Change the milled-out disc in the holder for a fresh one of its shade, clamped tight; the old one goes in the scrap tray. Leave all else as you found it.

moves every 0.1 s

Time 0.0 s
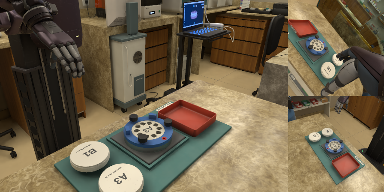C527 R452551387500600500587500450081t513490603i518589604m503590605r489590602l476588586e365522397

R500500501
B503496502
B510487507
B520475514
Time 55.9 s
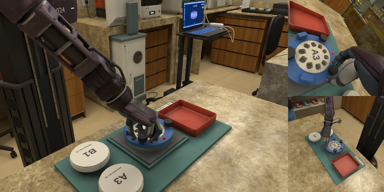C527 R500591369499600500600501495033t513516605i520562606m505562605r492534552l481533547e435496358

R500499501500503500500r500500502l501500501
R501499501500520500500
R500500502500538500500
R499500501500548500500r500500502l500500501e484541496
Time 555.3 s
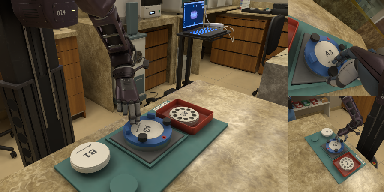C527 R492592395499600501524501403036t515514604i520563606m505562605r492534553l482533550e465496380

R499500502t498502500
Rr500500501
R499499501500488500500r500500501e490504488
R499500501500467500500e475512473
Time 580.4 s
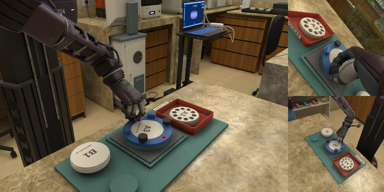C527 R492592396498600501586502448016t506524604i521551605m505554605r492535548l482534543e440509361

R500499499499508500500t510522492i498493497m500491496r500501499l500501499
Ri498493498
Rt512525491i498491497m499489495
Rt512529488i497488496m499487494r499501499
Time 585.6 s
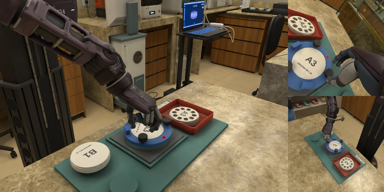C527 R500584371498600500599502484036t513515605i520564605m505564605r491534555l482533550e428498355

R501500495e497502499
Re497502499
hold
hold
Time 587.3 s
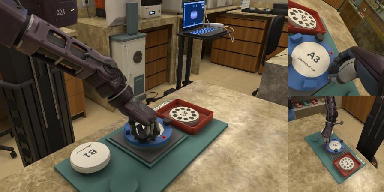C527 R500592371498600500599501484020t513522605i520554605m505555605r491534555l482533550e427507355

R500499501500502500500t507546470i497479490m499480488
R501499501500512500500t507546467i496477489m499478487r500500498l501500498
R502498500500523500500t507547466i494477489m499474485r500500498l501500498
R503498500499529500500t508545468i492483492r500500498
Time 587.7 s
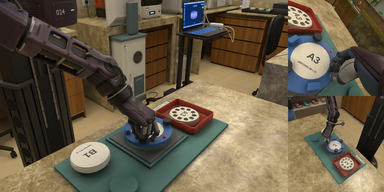C527 R500592372498600501595502469012t510527603i523547603m505557605r491534553l483533547e427510356

R503498498499529500500t510542472i494486493m499473485r500500498l500500498
R501498497500519500500t513539477i496488495m499478490r500500498l500500498
R500498496500508500500t515533483i498493497m499481492r500500498
Rt516527488i498498499m500484494r500500498l500500498
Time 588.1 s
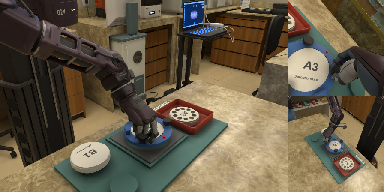C527 R500592372498600501584502445013t504527603i520547603m503557605r492534550l482533545e430513357

Rt516522492i499499500m502487495r500501498
Rt515519494i499500500m501488496r500501498l500501499
R500499497499513500500t514517495i498500500m500489496l500501499
R501499497499534500500t513516495i498500500m499488496r500501499e519506508
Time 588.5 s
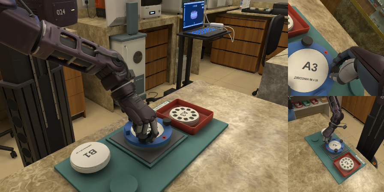C527 R500592372498600501580502440014t514527604i520549604m506557605r492535548l482534544e430513357

R500500497499537500500t505517494i498497499m499484494l500501499
R498500498499521500500t496519491i499493497m499486494
R496499500500507500500i499493497r500501499
Ri499492497m499488495
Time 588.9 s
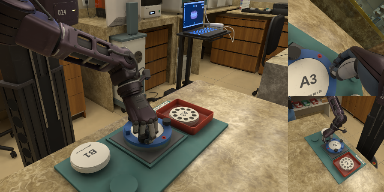C527 R502592371499600501556501417000t522541599i519547603m505552604r492536547l482535543e436515360

Rt494509496i499493498m499489496
R495499501500504501500t494507497i500494498m499490496
R495500500500522501500t494505499i500495499m500490497e519495508
R495500500500538501500t493501500i500497499m500492497e533490515
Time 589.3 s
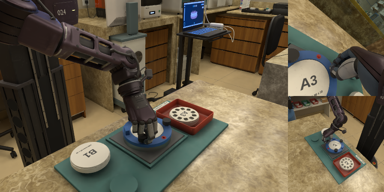C527 R502592371499600502546502411000t521540600i519547604m505553605r492536547l482535543e439514361

R495500500499530501500t493498502i500498500m500493498e525491512
R495500501499514501500t493497501i500499500m499494498e512495506
Rt493496501i500501500m499495498r500500501l500500501e502499501
Rt493496501r500499502
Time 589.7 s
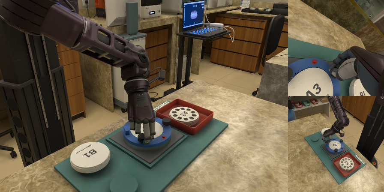C527 R502592371500600501521501402002t520536602i519547604m506554606r492536547l482535543e446512364

R494501501t493495502i500502501m499496499r500499503l501499502
Rl501499503
R495501502t493495502i500502501m499497499l501499502
R499500503t493490502i501505500m499501499r500499502l500500503
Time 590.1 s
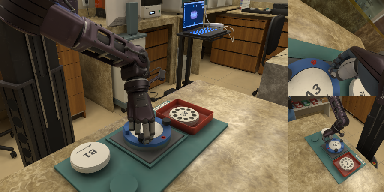C527 R502592370499600501520501402005t520535603i519550605m506554606r492535550l482534546e446512364

R502500503t493483502i501511500m499507499r500498503l500499503e507497504
R503500503t494483501i500513500m500509499r500499502l500499503e508493504
R503499502t496486500r500500502l500499502e506494503
Rt498493500m500504500r500500502e502497501
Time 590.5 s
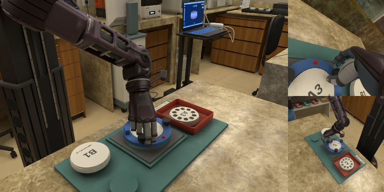C527 R503592371499600501520501402035t513516604i520563605m506563605r492534553l482532549e449510366

Rt499498500l500500501
Rr500500502
hold
hold
R500492502500495500500
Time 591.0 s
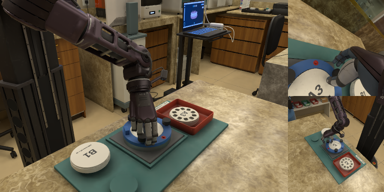C527 R503592371499600501521501402036t512515604i520564605m505564605r492534555l482533550e449510366

R499485503500489500500
R496480507500482500500
R494480512500476500500
R490486522500470500500e482487489
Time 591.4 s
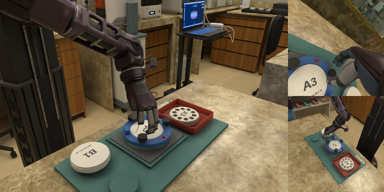C527 R502584374499600501548501412036t512515604i520564605m505564605r492534555l482533550e444505362

R486493530500467500500e484490491
R485498532500465500500
R486501529501466500500e477506490
R488502525501467500500e474512490
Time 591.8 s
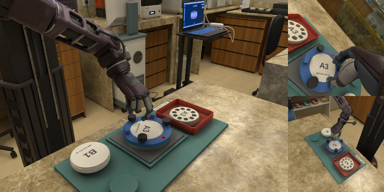C527 R496583387498600500584502446036t512515604i520564605m505564605r492534555l482533550e436503358

R490502521500471500500e480509493
R492502518500475500500
R494502516500479500500
R495501512500484500500
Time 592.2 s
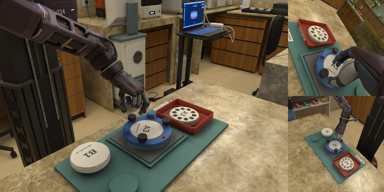C527 R493584394498600499598501479036t512515604i520564605m505564605r492534555l482533550e430505356

R496500508500489500500e491506498
R498500505
R499500502
hold
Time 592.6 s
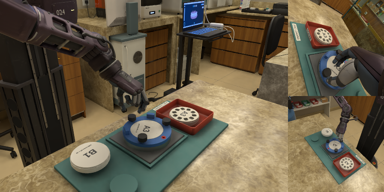C527 R492584395499600499599501486036t512515604i520564605m505564605r492534555l482533550e428507356

R500500501500500500500
hold
R499502501
R499506501
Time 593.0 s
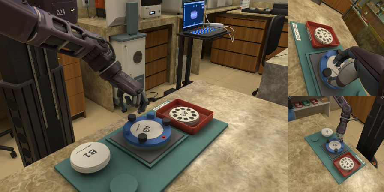C527 R491585395498600499599501486036t512515604i520564605m505564605r492534555l482533550e428507356

R500511501
R501514501
R500514501
R500511501
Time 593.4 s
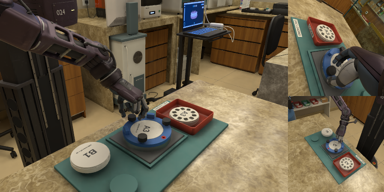C527 R492591395498600499599502486036t512515604i520564605m505564605r492534555l482533550e429511356

R500507501500500500500
R500503501
hold
hold
R500500502t500506500i500494500m500494500
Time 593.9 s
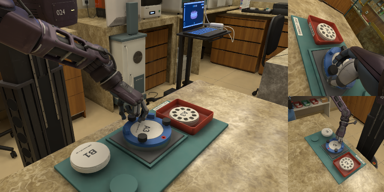C527 R492592395498600500599501486036t512515605i520564605m505564605r492534555l482533550e429512357

R500499503t500512500i500488500m500488500
R500499503t500506499i500497499m500497499
Rt502523493i499489497m500489496r500500498l500501499
Rt505539479i498481492m499483491l501500498
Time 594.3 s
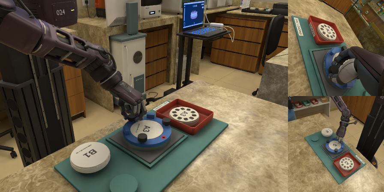C527 R491592395498600500599502486018t512524604i520555604m505555604r492534554l482533549e429512357

R500499501500502500500t508547467i497474488m499476487r500500497
R501499501500512500500l501500498
R502499501500523500500t509546467i496475488m500477487r500500498l501500498e510508505
R502499500500529500500m500476487r500500498
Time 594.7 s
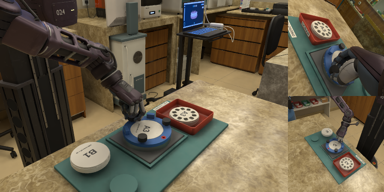C527 R492592396498600501594502465015t507526603i520552604m504554604r492534552l483533547e431514358

R501499499500529500500t513545468i497477489m500476487r500500498l500500498
R500499498499519500500t515542473i497481492m500478489r500500498l500500498
R500499498499508500500t516538478i498485494m499482491r500500498
R499499498t517534483i499487495m499484493r500500498l500501498
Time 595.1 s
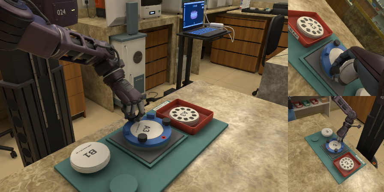C527 R492592396498600501584502446015t504526603i518552604m503554604r492534549l483533545e435517360

Rt518531486i501488496m500485494
Rt516528488i498489496m502489496r499501499
R501499500500509500500t515525490i498490496m500490496r499501499l500501499
R501500501500523500500t514523491i498490497m500491496e519499508
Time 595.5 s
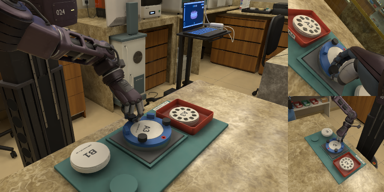C527 R491592395499600501579502439016t507525603i520553605m505553604r492534548l482534543e435518360

R501500501500525500500t515523491r500501499e527492511
R502499501499515500500t515526489i497488496m500489496l500501500
Rt515529486i497487495m499487494r500501499
Rt516530486r500501499
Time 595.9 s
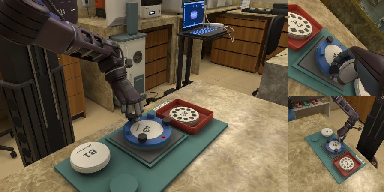C527 R492592395499600501567501426016t508525604i521552605m504554604r492535547l482535543e442516363

Ri497487495
Rt513524491i497490497m501490496
Rt505508498i499497499m501497499
Rt500499500i500501500m500501500
Rt500497500i500503500m499503500
Rt501496500i500505500m500505500
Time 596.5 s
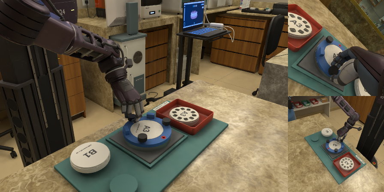C527 R492592395499600501567501426020t506522604i521554605m504555604r492536547l482535543e442516363

Rt504491500i500510500m500510501r500499501l500498502
Rt506491500i500508500m501506500r500498505l500499502
Rt504495500i499505500m501504500r500499504l500499504
Rt502499500m501501500r500499506
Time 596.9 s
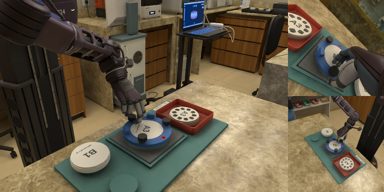C527 R492592395499600501567501425037t512514604i521563605m505563605r492534550l482534545e442516363

Rl501498503
Rr500500504l501499503
Rt501501500r500500502
hold
Rl500500501
hold
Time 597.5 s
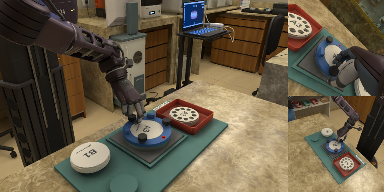C527 R492592395499600501567501425036t513515604i520563605m505564605r492534555l482533550e442516363

hold
R499491501e502490499
R499482501e503479497
R496470503500498500500e503469497
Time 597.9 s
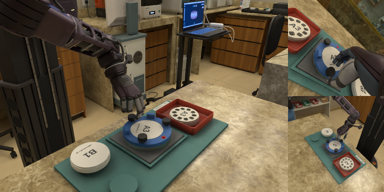C527 R492587395499600501567501426036t513515604i520563605m505564605r492534555l482533550e443512363

R492461505500496501500e500461496
R485456507500494501500
R480457509500492500500e488459494
R480463509500492500500e488463496
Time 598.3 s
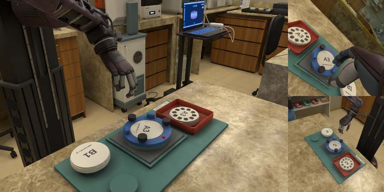C527 R485570398499600501574501433036t513515604i520563605m505564605r492534555l482533550e441496360

R483469508500493501500e488471498
R488478507500494501500e489482498
R492484505500496500500e490488497
R496491503500498500500
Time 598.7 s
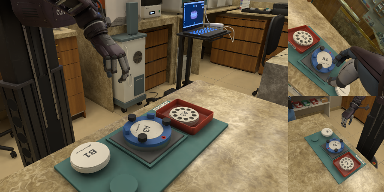C527 R481561400499600501578501438036t513515604i520563605m505564605r492534555l482533550e436487359

hold
hold
hold
hold
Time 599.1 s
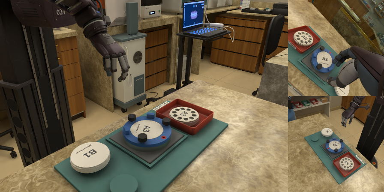C527 R481561400499600501579502438036t513515604i520563605m505564605r492534555l482533550e436486359

hold
hold
hold
hold
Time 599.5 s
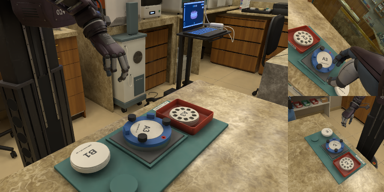C527 R480561400498600501579502438036t513515604i520563605m505564605r492534555l482533550e436486359

done
